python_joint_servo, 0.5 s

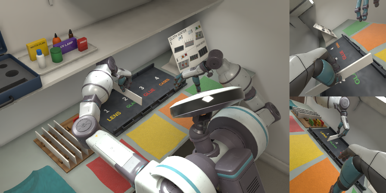R joints 31 63 35 130 82 -93 5, 522 -446 176, 0 -1 -100, 92 39 0, 119, tips 21 -14 152, 30 130 154, 6 130 155. L joints 118 5 -74 62 97 -69 -35, 836 -233 123, 0 0 -100, -4 100 0, 0, tips 22 -48 153, 31 -68 155, 6 -69 154. Torso joints 310. Base. Camera -153 643 1131, 53 -57 -63, -72 -70 2
right.servo_j([0.548, 1.101, 0.606, 2.276, 1.432, -1.630, 0.091])
right.gripper.move(0.119)
right.move_thumb(0.021, -0.014, 0.152)
right.move_index(0.030, 0.130, 0.154)
right.move_middle(0.006, 0.130, 0.155)
left.servo_j([2.062, 0.085, -1.285, 1.075, 1.694, -1.211, -0.609])
left.gripper.move(0.000)
left.move_thumb(0.022, -0.048, 0.153)
left.move_index(0.031, -0.068, 0.155)
left.move_middle(0.006, -0.069, 0.154)
torso.move(0.310)
base.move(0.000, 0.000, 0.000)

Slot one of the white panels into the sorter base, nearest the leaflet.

right.servo_j([0.547, 1.101, 0.606, 2.275, 1.432, -1.630, 0.090])
left.servo_j([2.063, 0.084, -1.285, 1.074, 1.693, -1.212, -0.609])
left.move_thumb(0.024, -0.072, 0.143)
left.move_index(0.029, -0.051, 0.147)
left.move_middle(0.007, -0.060, 0.150)
base.move(0.012, -0.082, 0.002)
